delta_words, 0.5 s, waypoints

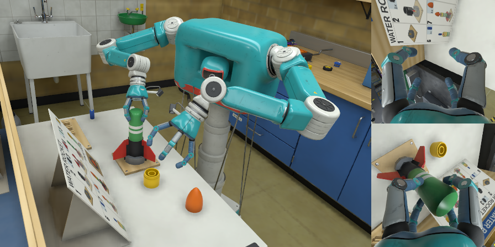R -140 558 1015, 4 83 -56, -64 -41 -65, 54, tips 0 -33 122, 34 0 122, 0 34 123, -33 0 123. L -15 471 676, -54 77 -34, 9 45 89, 82, tips 0 48 123, 48 0 123, 0 -48 123, -48 0 123. Base. Camera 1512, 4 48 87, 100 -9 0

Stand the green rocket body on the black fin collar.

R left 1 up 43 away 1 tipaway 0 open 13t500491500i508500500m500508500r491500500 L left 9 down 62 away 65 tipaway 1 cw 11 tipright 2 open 1t500500500i501500500r499500500 B500500500
